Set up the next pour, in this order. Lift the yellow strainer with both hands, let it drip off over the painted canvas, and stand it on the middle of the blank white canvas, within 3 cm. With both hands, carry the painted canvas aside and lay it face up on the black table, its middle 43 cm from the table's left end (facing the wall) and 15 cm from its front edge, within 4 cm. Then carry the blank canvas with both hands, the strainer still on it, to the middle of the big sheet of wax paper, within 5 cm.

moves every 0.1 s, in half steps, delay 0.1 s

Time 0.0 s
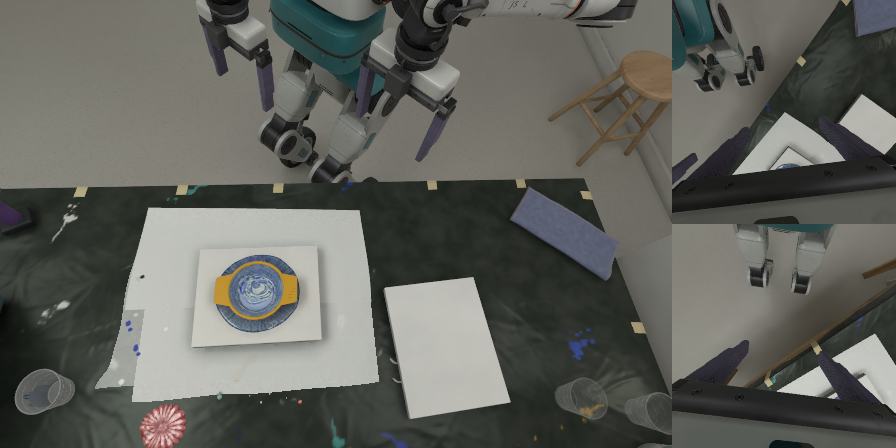C565 R467653399500600500575500434128e413596451 L539636360500600500575500434128e609581384

hold
L500500498
L496500492498498502500
L492500480494498504500
L488500466488496508500e502498504
L485500452484494510500e502494508
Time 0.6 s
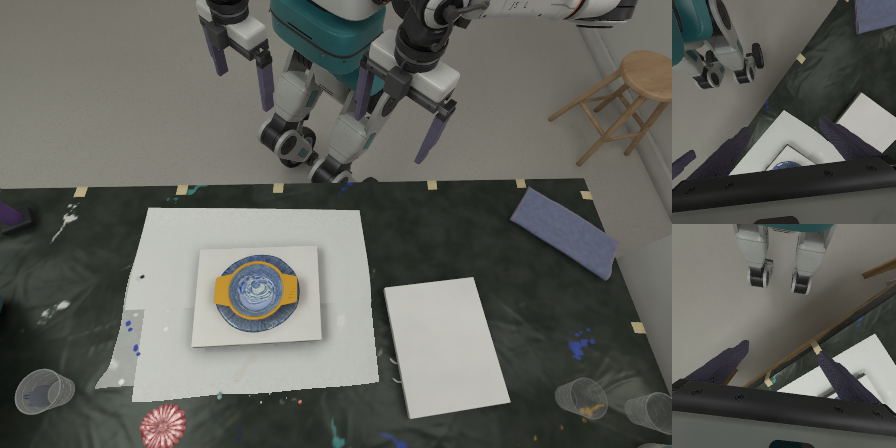C565 R467653399500600500575500434128e413596451 L538636357498600497576499435128e609581385

L485496438480492512500e502494508
L483492422474492514500e504496508
L483488406468492516500e504496508
L485480396464494516500e504496508
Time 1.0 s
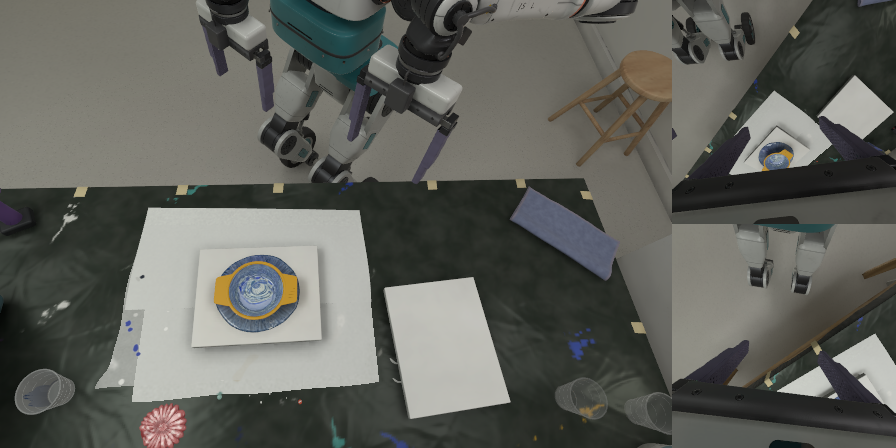C565 R467653399500600500575500434128e413596451 L534635342489597480580496440128e609579386

L490468384460494517500e506496512
L498456374454494517500e506494514
L506444370450496513500e508494514
L512432370446500511500e508494516
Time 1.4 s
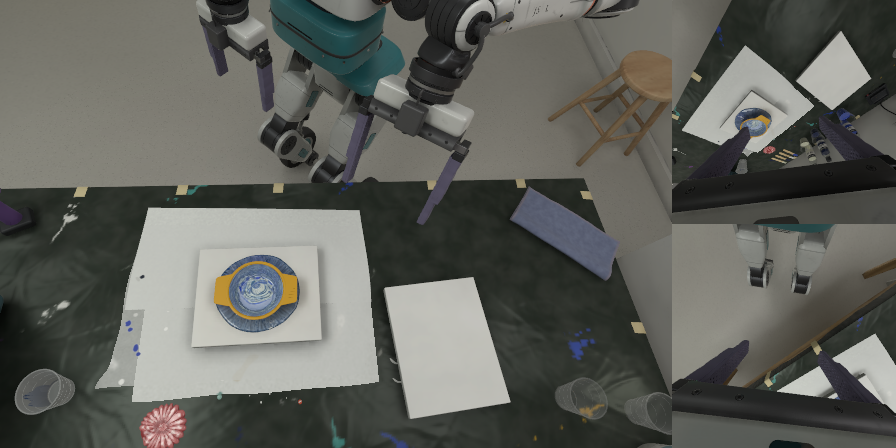C565 R467653399500600500575500434128e413596451 L532628316480585451583488446128e610578388

L520420372442504509500e508494518
L526406380438508505500e510494520
L529398392436512499500e510494520
L533396410436514493500e510494522
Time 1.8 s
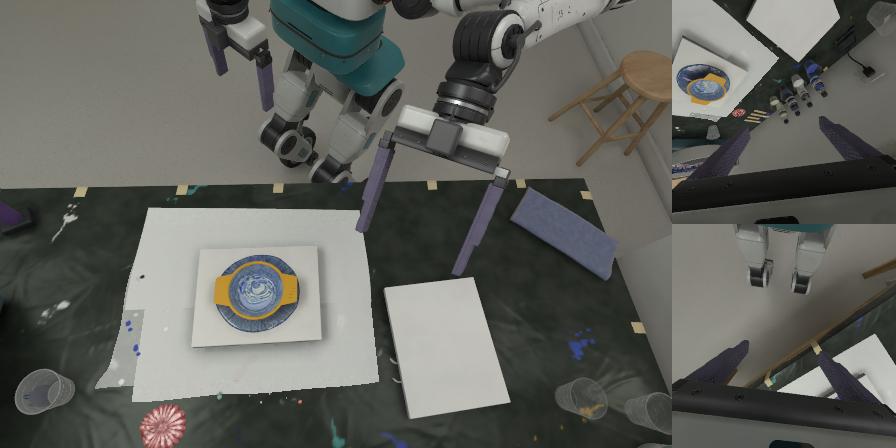C565 R467653399500600500575500434128e413596451 L537610289473555421582471451128e612577392

L533396430438518489500e510494524
L531404450440524483500e510496524
L526418470444526475500e512500522
L518436488450530473500e514508516
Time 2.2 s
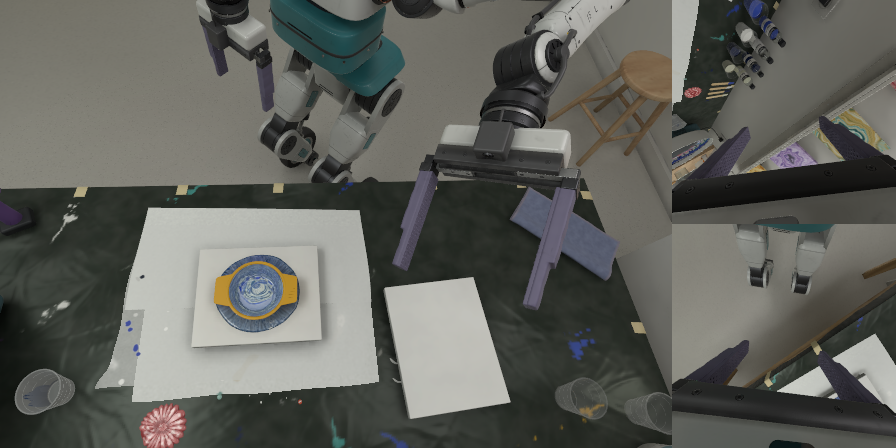C565 R467653399500600500575500434128e413596451 L544587275461516409567438460128e613575398

L504456502458534479500
L488472510464538488500
L476486518470542496500
L472496528472544498500
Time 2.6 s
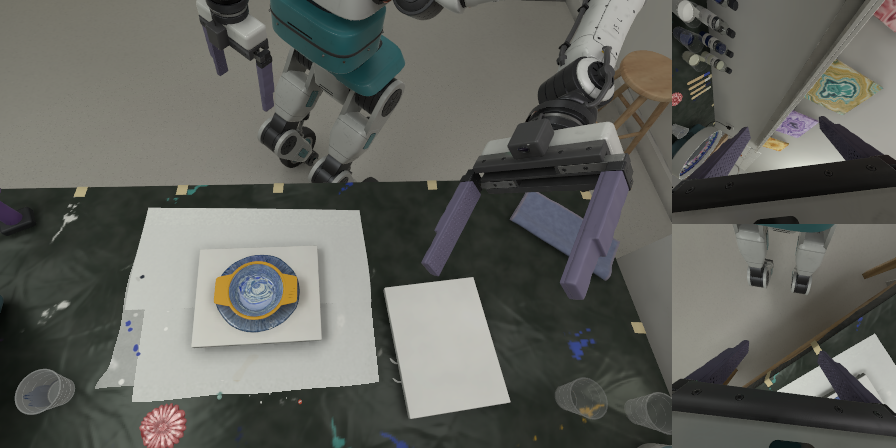C565 R467653399500600500575500434128e413596451 L543580276441500419550421464128e617581397

L473502538470544496500e512556476
L487508540468540490500e512558480
L514512536466532482500e510550486
L540520531464524474500e508542490
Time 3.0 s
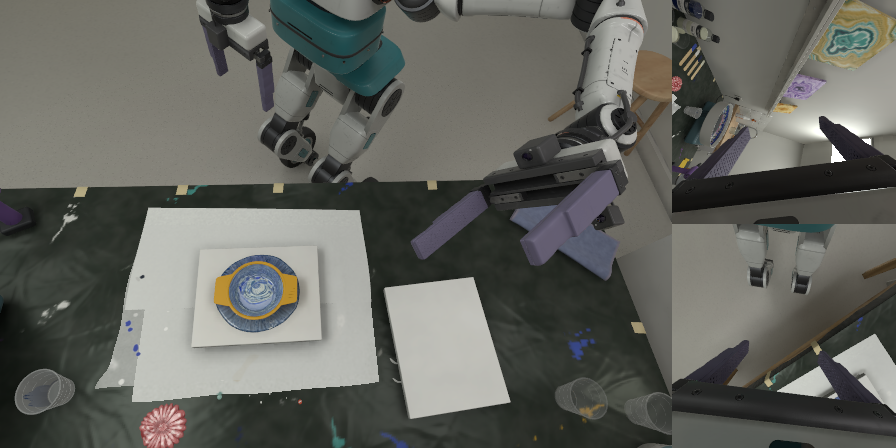C565 R467653399500600500575500434128e413596451 L540581283419488443534411470128e619593393

L552538525468520468500e506540492
L552556521476518466500e504536492
L550566519482516466500e502532490
L548574517488516466500e498528490
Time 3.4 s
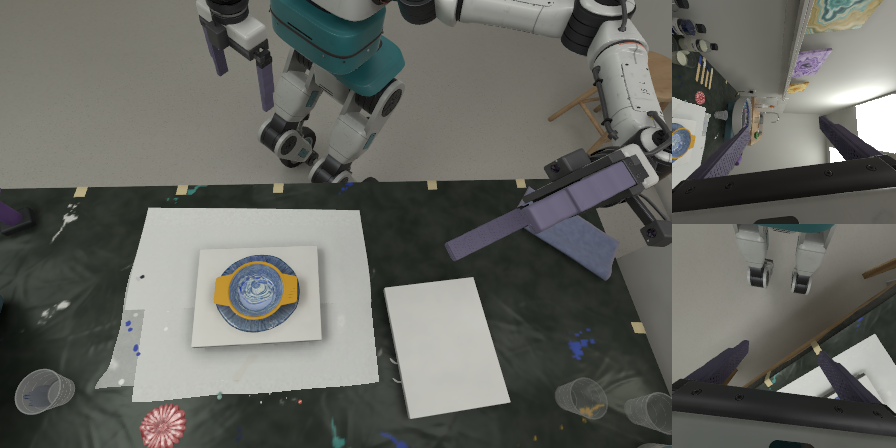C565 R467653399500600500575500434128e413596451 L551590289410498457508401487128e621601391

L546578517494514468500e496522486
L544576517498512472500e498522492
L542568517500510474500e498522490
L538562515502510476500e494516486
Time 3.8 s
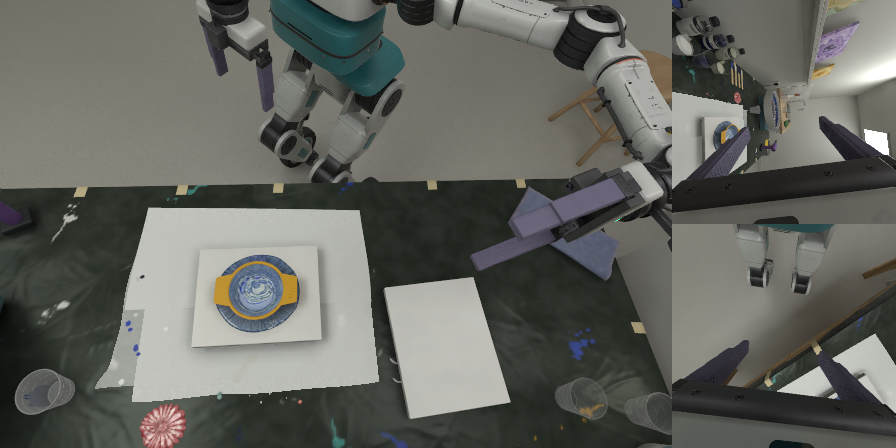C565 R467653399500600500575500434128e413596451 L562608293408520467482402492128e620606389

L532556514504508480500e496512490
L528544512504506484500e498508496
L522532510504506488500e494506492
L514524508504504492500e496502492
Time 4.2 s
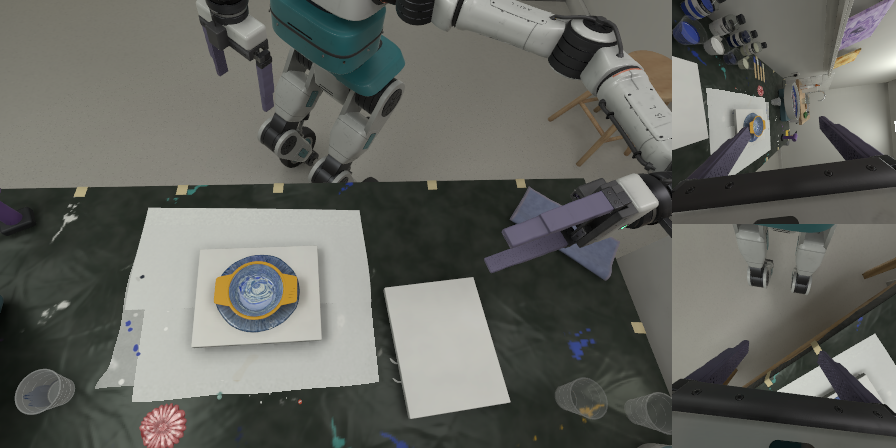C565 R467653399500600500575500434128e413596451 L569618295409532472470405491128e619607388

L506516504502502494500e500506500
L504502502
hold
hold
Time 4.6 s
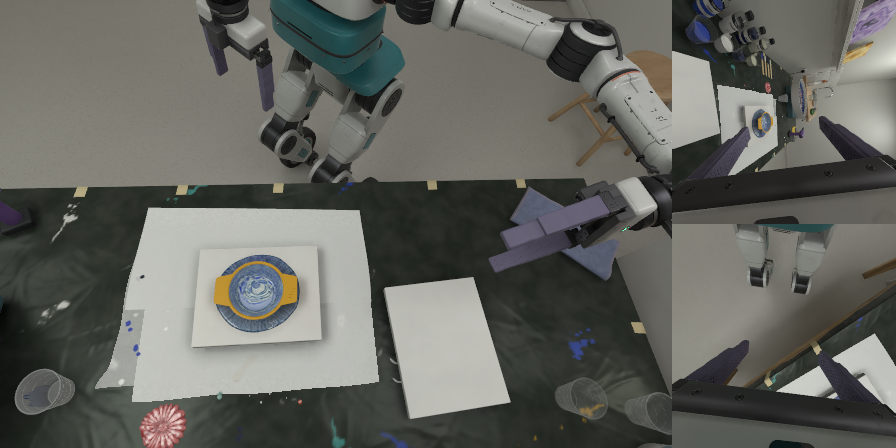C565 R467653399500600500575500434128e413596451 L570620296410534473467406491128e619608387

hold
L500500500
R506500500500502498500
R520504498500506492500
R538506499500514486500e502502498
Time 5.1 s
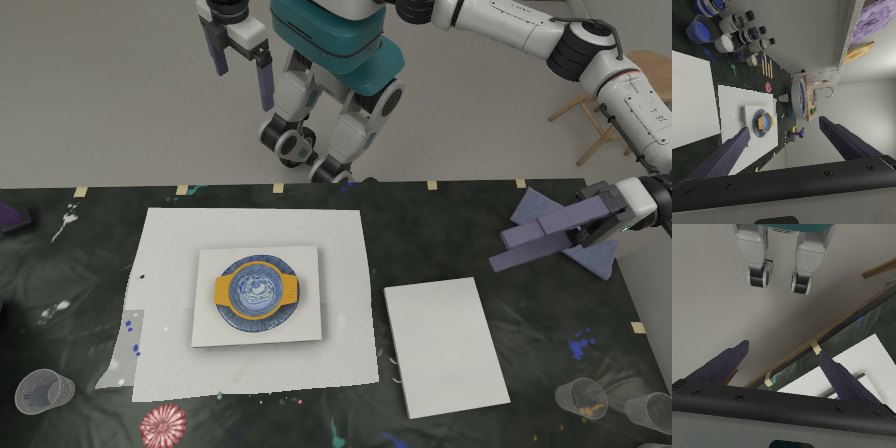C565 R468654399501600500574499433128e414597451 L569620296410534473467406490128e619608387

R558508499500522478500e502498500
R578506499500528472500e504498498
R596502499504536464500e504502496
R612496502511544456500e502506496
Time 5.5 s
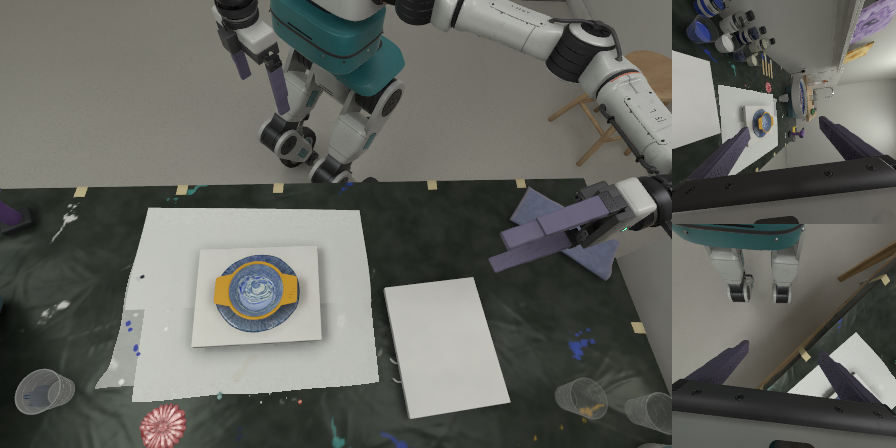C565 R482655399519598499559487421128e415596450 L569620296410534473467406490128e619609387

R622488504517552450500e504502496
R628476502525558446500e506504494
R630462500533562444500e506504494
R626452494543566441500e504508494
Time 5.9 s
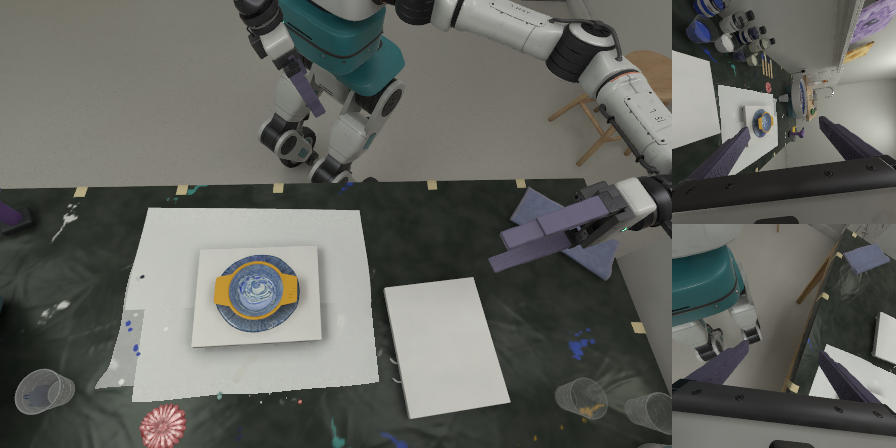C565 R509651399553585498517487402128e416597449 L569620296410534473467406490128e619609387

R616442488551570439500e504510494
R602434479557570439500e502510496
R586430469563568439500e502510496
R569434459567566439500e506506494
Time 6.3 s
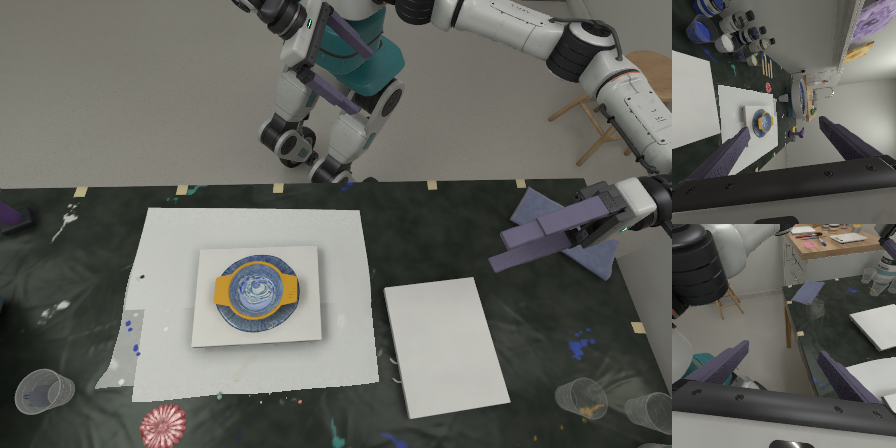C565 R533638395582556490469529410128e418598447 L569620296410534473467406490128e619608387

R549440451567562443500e504504496
R531448446565558445500e506508494
R517458444563552449500e502510496
R505470446557546455500
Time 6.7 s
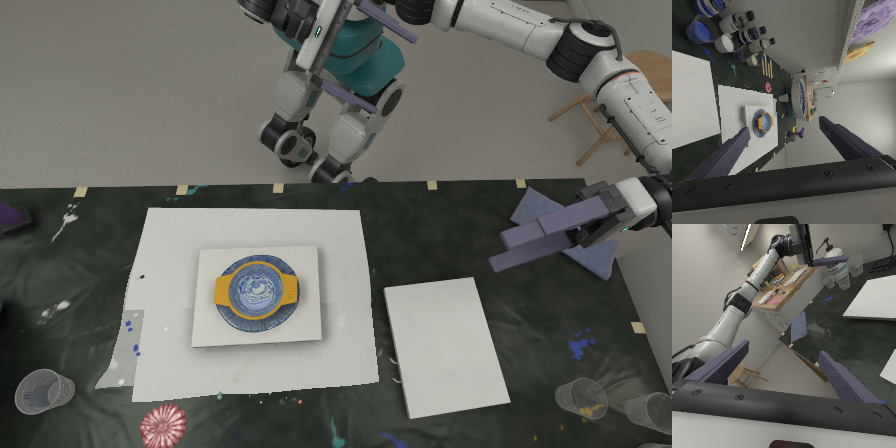C565 R542625383591526468463585463128e419599446 L569620296410534473467406490128e619609387

R497478450549540459500
R491486456540534465500
R488492466532526472500
R490496476522518482500
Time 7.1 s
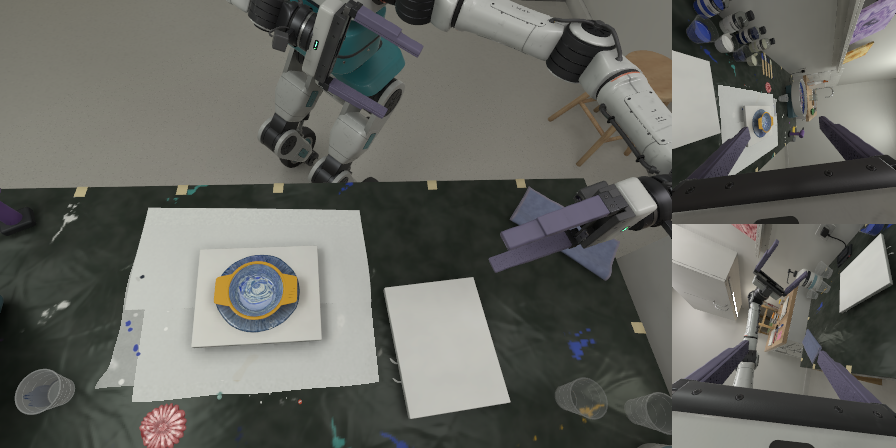C565 R541622373586515451483599501128e420600445 L569620296410534473467406490128e619609387

R494498486514512490500
R498500494
hold
hold
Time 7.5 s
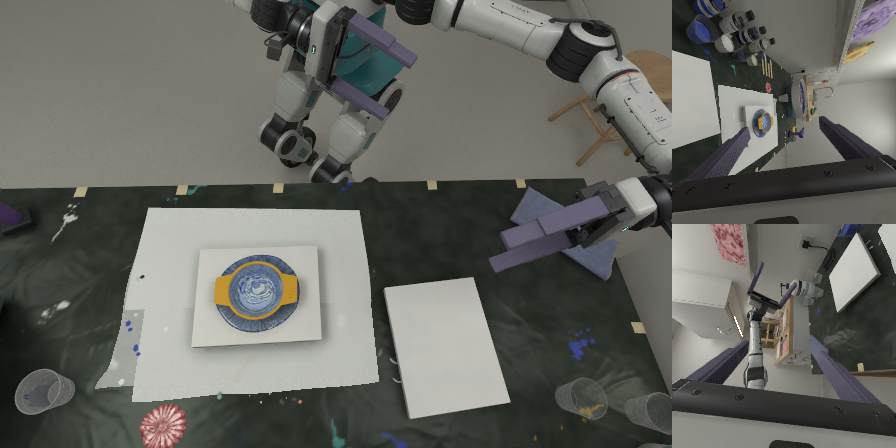C565 R540622372584514448488599508128e420599445 L569620296410534473467406490128e619609387

hold
R500504500 L500504500
R500514500e500516500 L500514500e500510500
R500526500e500528500 L500526500e500524500
R500534500500500498500e500536500 L500536500e500536500
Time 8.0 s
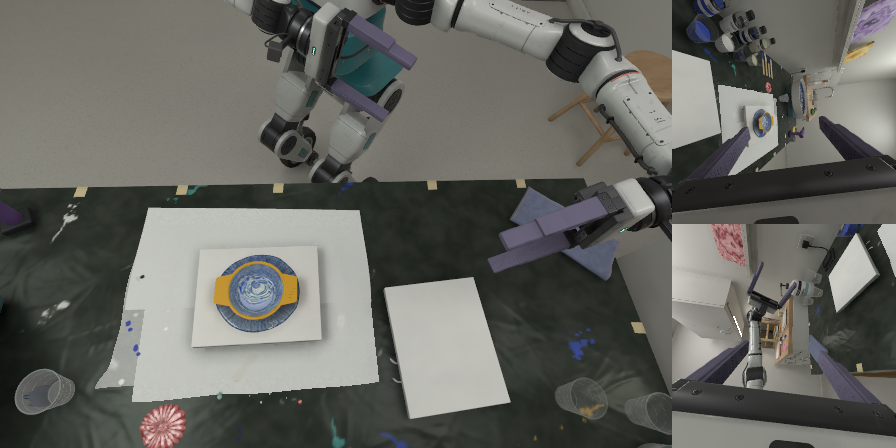C565 R540624372584515448488599508128e420603445 L569623296410535473467406490128e619611387

R500542500e500542500 L500544500e500540500
R498554500e500552498 L500552500e500544500
R500552498e500552498 L500550500e500544500
R500546500e500548500 L500546500e500544500
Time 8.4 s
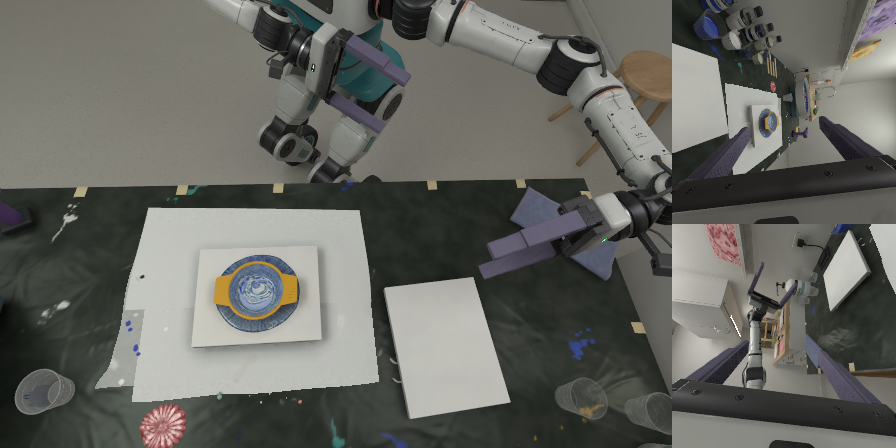C565 R540634372584514448488599508128e420613445 L569633296410534474467406490128e619620388

R500542500e500544500 L500544500e500544500
R500542500e500542500 L500542500e500544500
R500542500e500540500 L500542500e500544500
R500538500e500538500 L500540500e500542500
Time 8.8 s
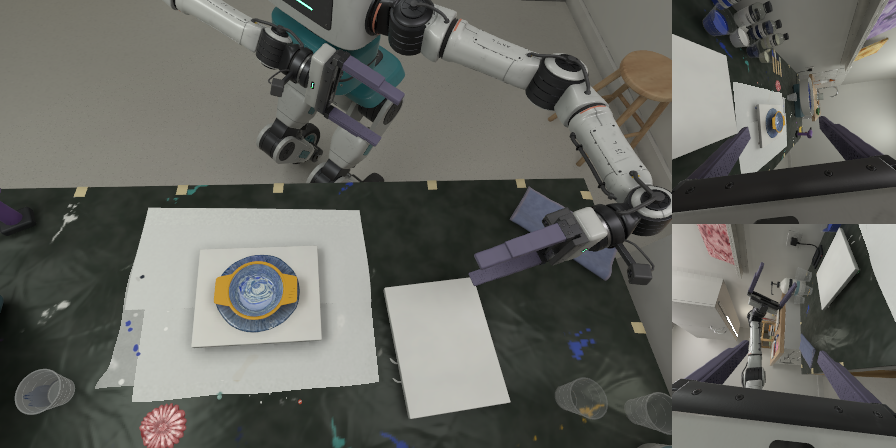C565 R540644371584514448488599507128e420623445 L569643296410534473467406491128e619630388

R500538500e500538500 L500540500e500538500
R500538500e500538500 L500538500e500536500
R500536500e500536500 L500534500e500536500
R500536500e500536500 L500534500e500536500
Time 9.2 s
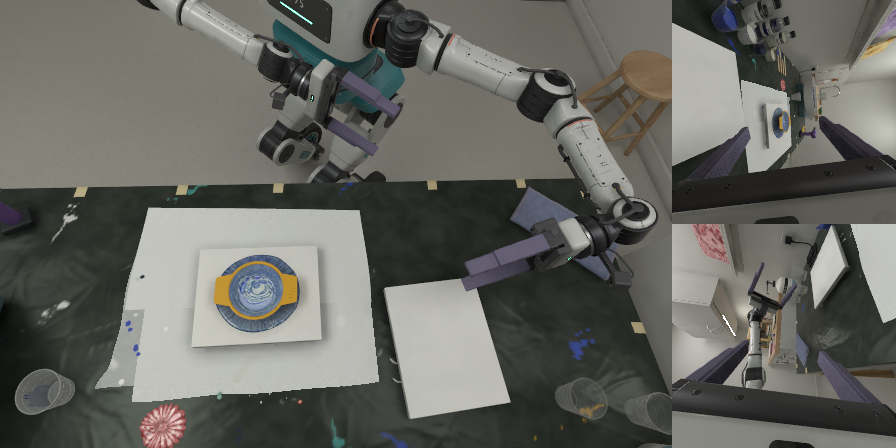C565 R540652371584514448488599507128e420631445 L569651296410534473467406490128e619638388

R500538500e500536500 L500536500e500536500
R500538500e500536500 L500538500e500536500
R500534500e500534500 L500534500e500536498
R500530500e500532500 L500530500e500534498
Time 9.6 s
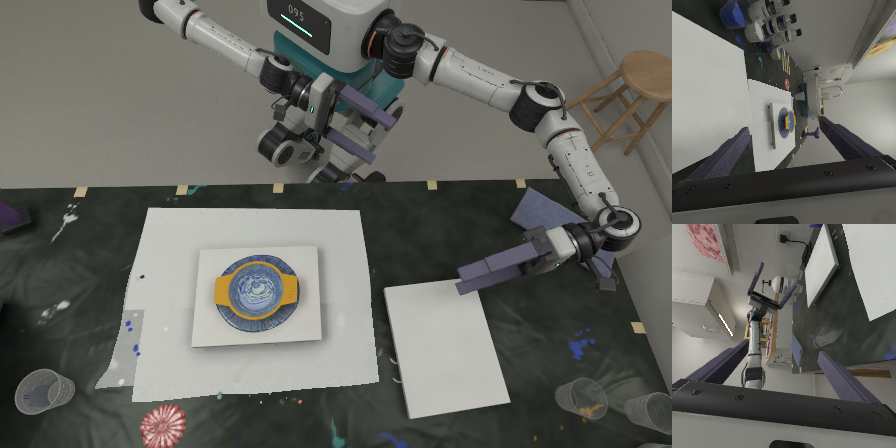C565 R540661371584514448488599507128e420639445 L569660296410534473467406490128e619646388

R500530500e500532500 L500532500e500532500
R500532500e500532500 L500534500e500532500
R500528500e500528502 L500528500e500532500
R500520500e502520502 L500518500e498532498
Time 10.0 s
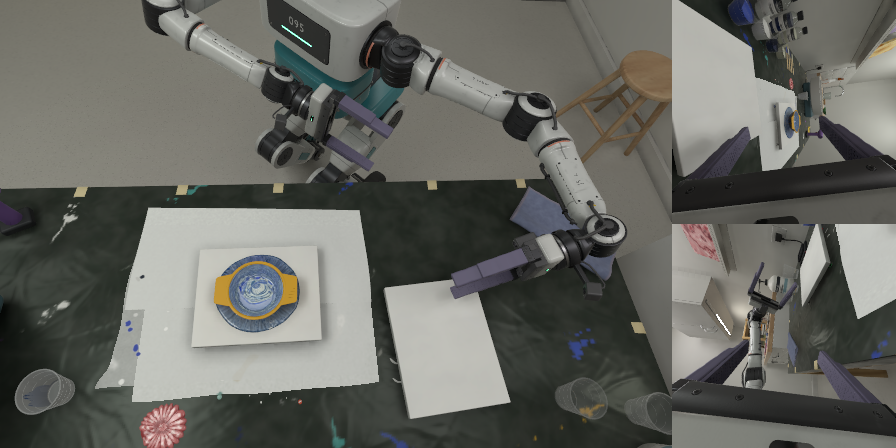C565 R540667371584514448488599507128e420646445 L569666296410534473467406490128e619653388

Re500508502
hold
hold
hold
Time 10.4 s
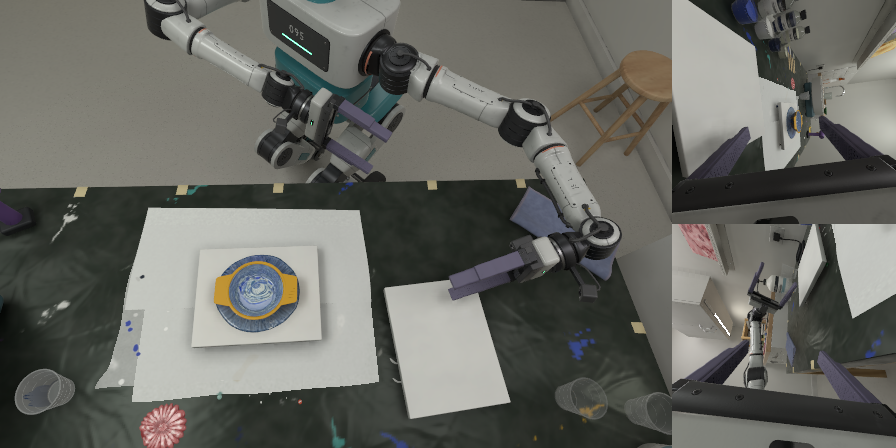C565 R540669372584514448488599507128e420647445 L569667296410534473467406490128e619655387

hold
L500504502500500500460
L498508502500500500460
L496512504500500500460
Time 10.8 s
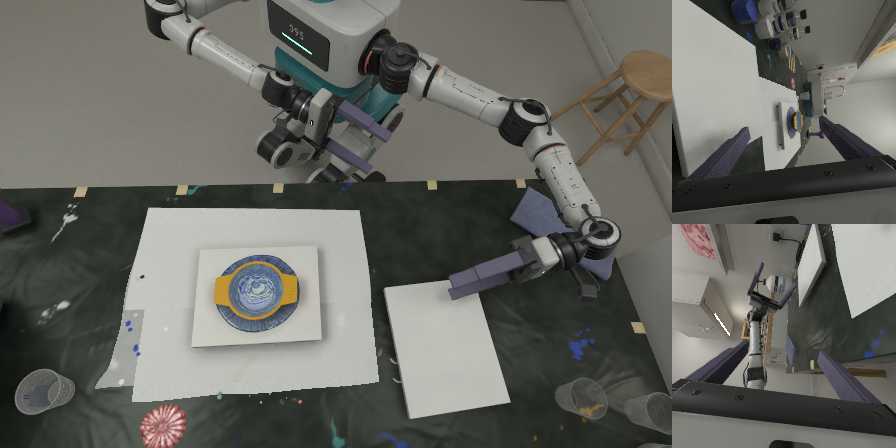C565 R540669371584514448488599507128e420647445 L569668296410534473467406490127e619655388

L494514504500500500460
L492520506500500500460
L492524506500500500460
L494528504500500500460
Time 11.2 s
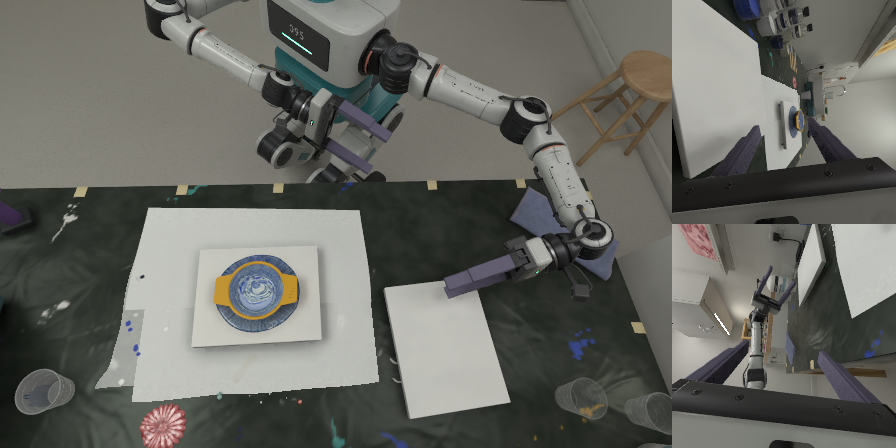C565 R540669371584514448488599507128e420647445 L568673297410534473467406490056e621655390

L496532502500500500460
R500500500 L498534502500500500462
L500536502
L500536500
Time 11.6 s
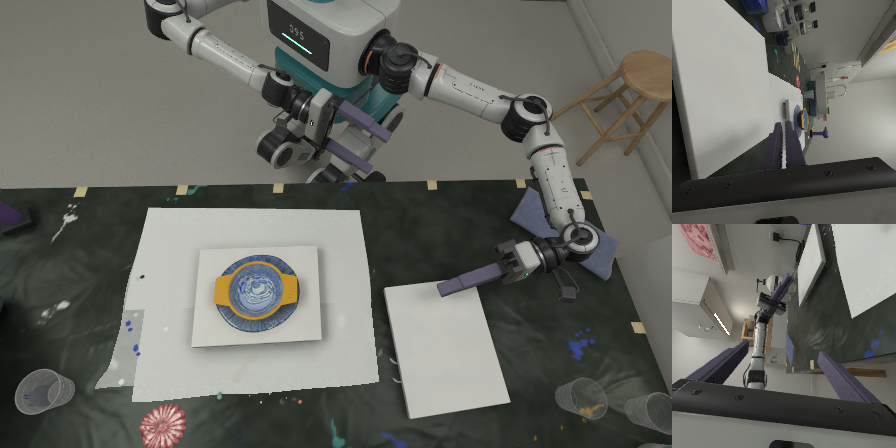C565 R540669371584514448488599507128e420647445 L567679298410534473467406490000e621656391

L500536500
L500532500
L500528500
L500520500
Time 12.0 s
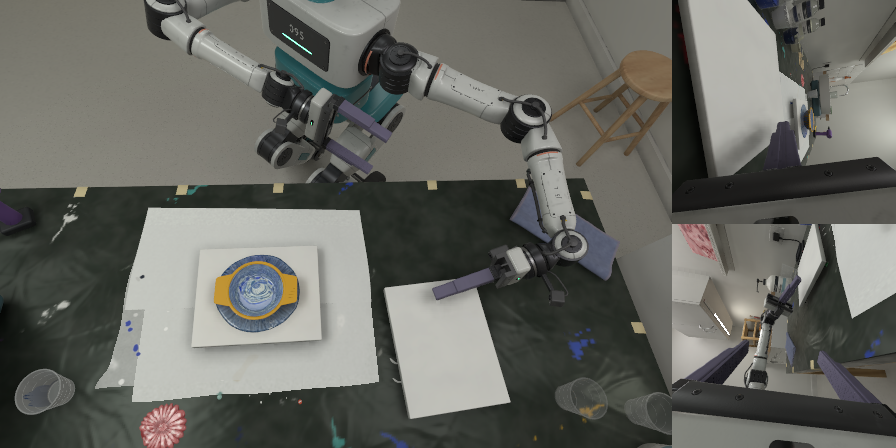C565 R540669371584514448488599507128e420647445 L567686298410534473467406490000e621656390

L500514500
hold
hold
hold
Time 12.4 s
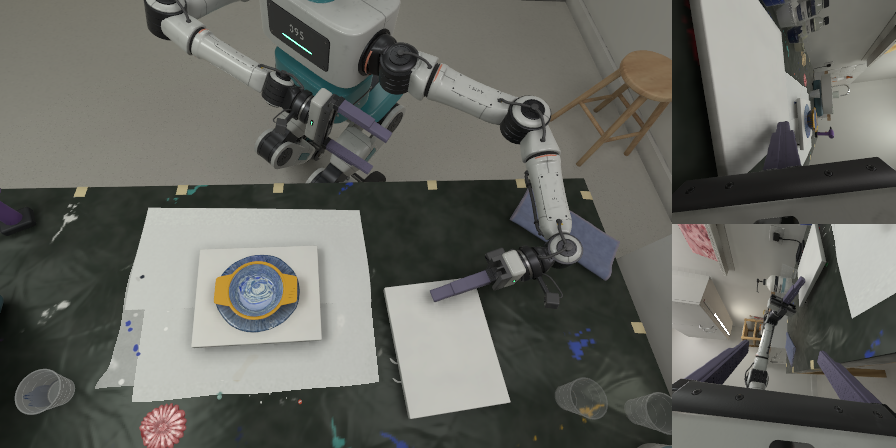C565 R540669371584514448488599507128e420647445 L567689298410534473467406490000e621656390

L500502500
L500506500
L500508500
L500510500
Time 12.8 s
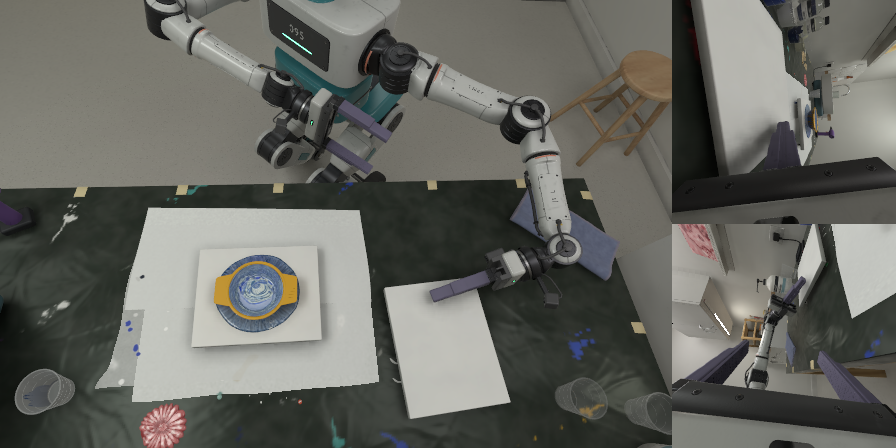C565 R540669371584514448488599507128e420647445 L567690298410534473467406490000e621657390

L500510500
L500510500
L500508500
L500510500
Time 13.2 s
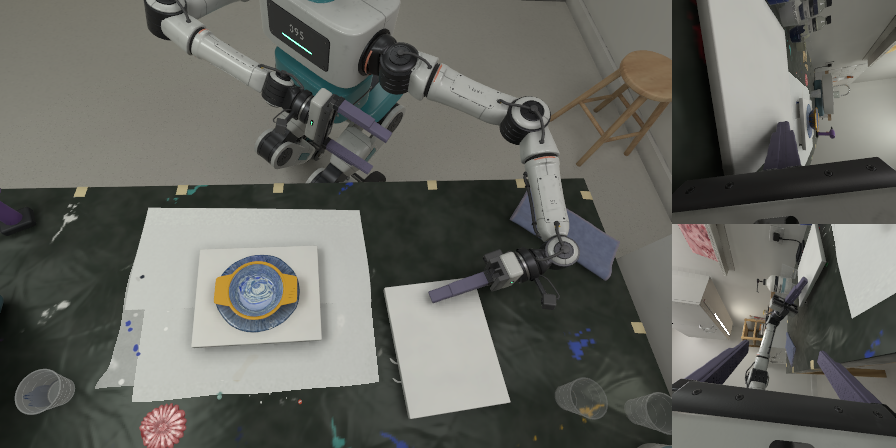C565 R540669372584514448488599507128e420647445 L567691298410534473468406491000e621657390

L500514500
L500516500
L500518500
L500500500
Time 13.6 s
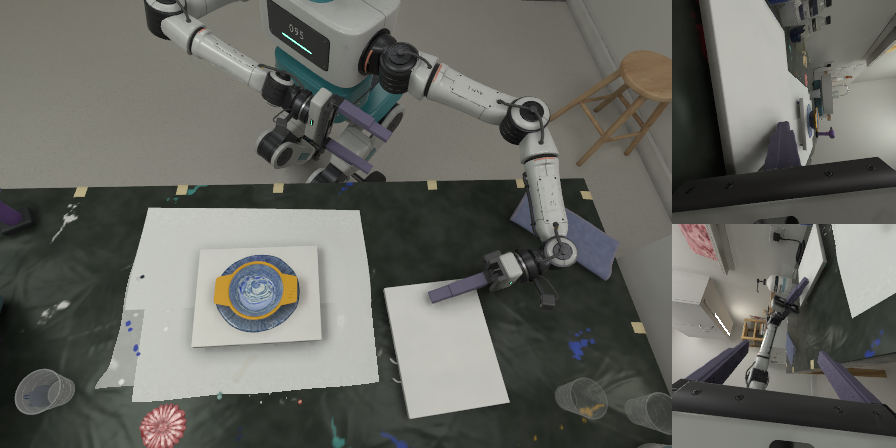C565 R540669372584514448488599507128e420647445 L567692298410533473468406491000e620657389

hold
L500498500500500500500
L500500500
hold
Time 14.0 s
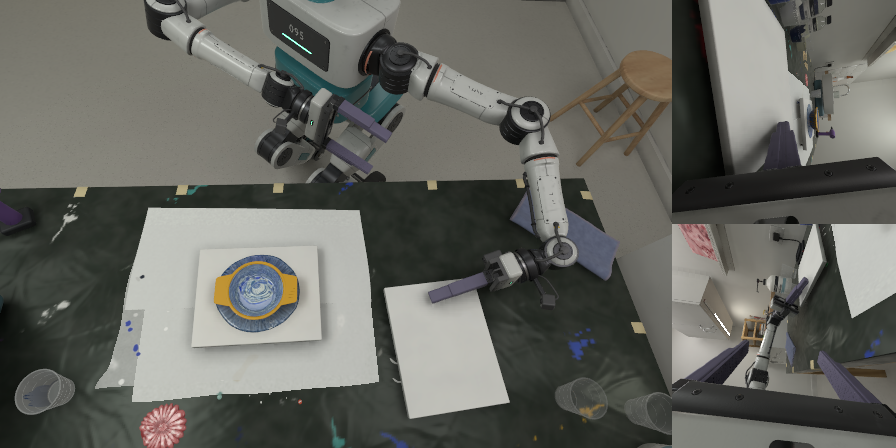C565 R540669372584514448488599507128e420647445 L567692298410533473468406491000e621657390

hold
L500502500
L500506500
L500508500
L500510500502500498500
L498510504
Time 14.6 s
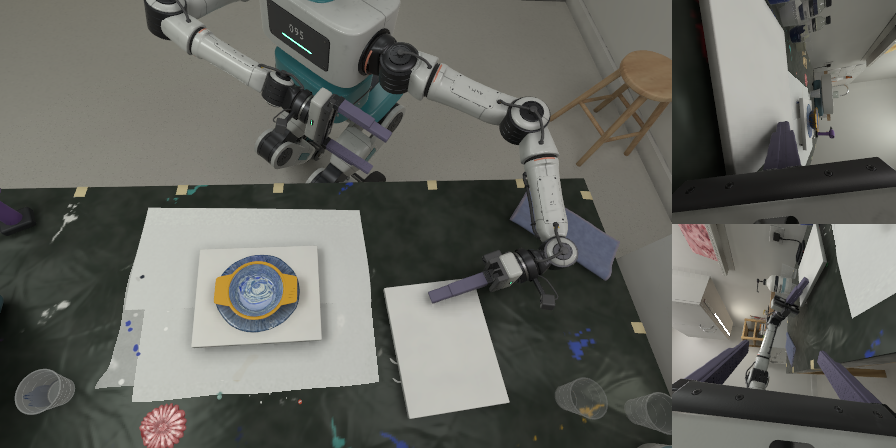C565 R540669372584514448488599507128e420647445 L567692298410533473468406491000e620657389

L498510510
L496508522500502498500
L494508536500504498500
L491508550
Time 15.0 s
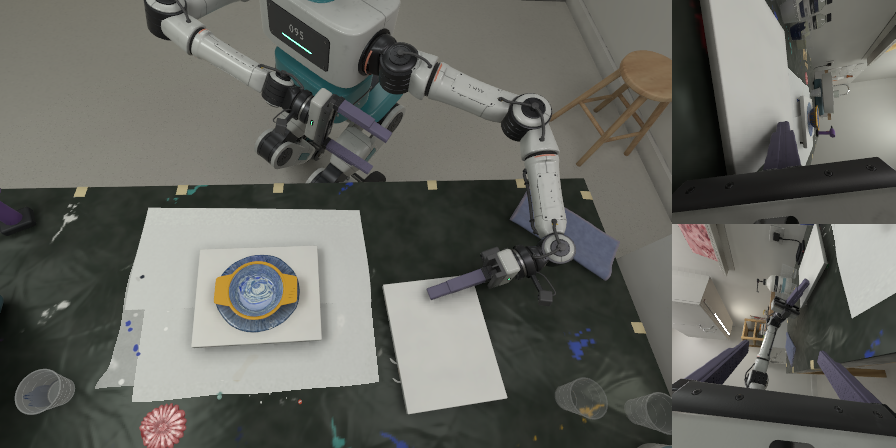C565 R540669372584514448488599507128e420647445 L566693302410533474468406491000e622656393

L491508560502504498500
L491508564
L489508564502504498500
L489508566502506498500
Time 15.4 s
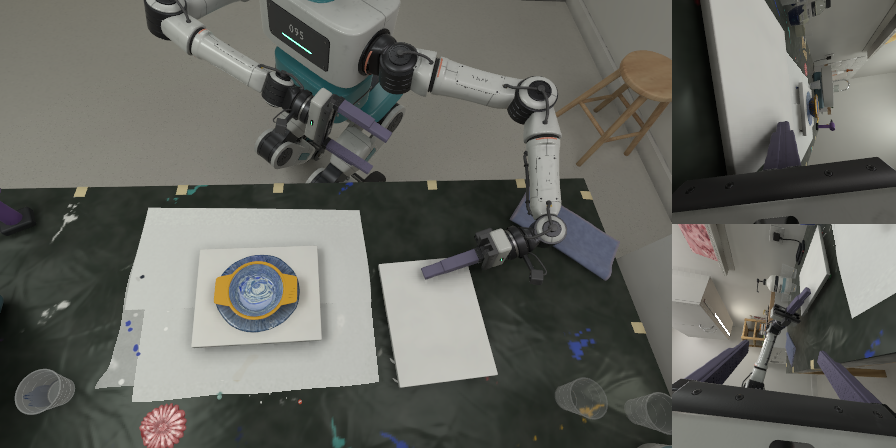C565 R540669372584514448488599507128e420647445 L564693316409534475467406492000e627653404

L489508566502506500500
L491508562502506500500
L491508556
L493508544502504498500
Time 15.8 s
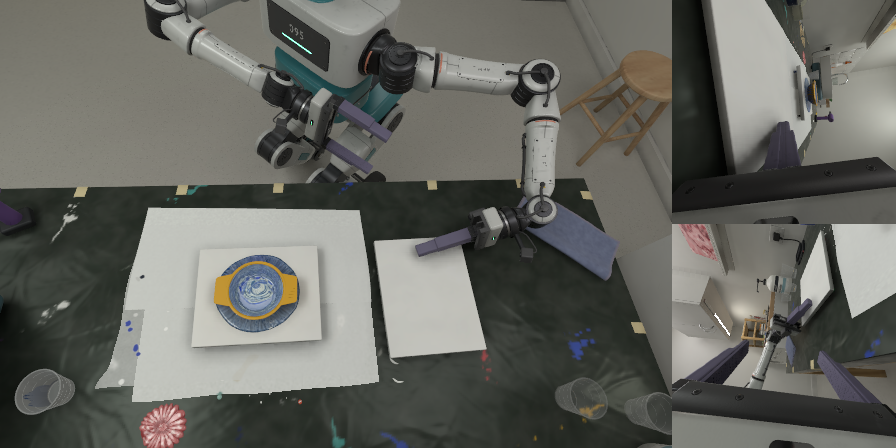C565 R540669372584514448488599507128e420647445 L562693328408533477468406493000e629651415

L496508532
L496508520
hold
hold
